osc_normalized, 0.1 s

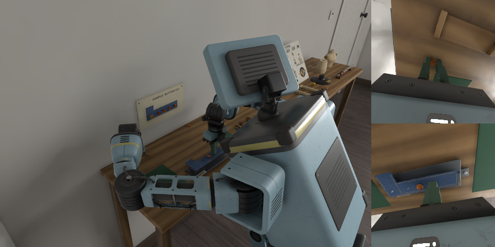R 382 -52 855, 1 0 -100, -9 -100 0, 0. L 599 247 816, 0 1 -100, -10 -99 -1, 15. Base. Camera -144 779 1623, 54 -65 -53, -77 -64 -1

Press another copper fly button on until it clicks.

[0.004, -0.005, 0.046, 0.000, 0.000, 0.000, 0.99, 0.000, 0.001, 0.003, 0.000, 0.000, 0.000, 1.00, 0.000, 0.000, 0.000]
